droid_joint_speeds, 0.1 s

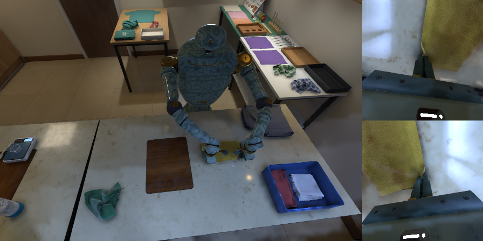R joints 91 3 -99 49 116 -91 -18, 605 -44 16, -3 0 -100, 100 3 -3, 4. L joints 75 21 -66 62 104 -115 -15, 596 182 18, -10 0 -100, -99 -2 10, 4. Torso joints 241. Base. Camera 1018 -240 981, -61 5 -79, 9 100 -1

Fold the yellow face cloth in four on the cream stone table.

[0.00, -0.01, -0.01, -0.01, 0.03, -0.04, 0.03, 1.00, 0.00, 0.00, 0.00, 0.00, 0.00, 0.00, 0.00, 0.99, 0.000, 0.000, 0.000, 0.00]
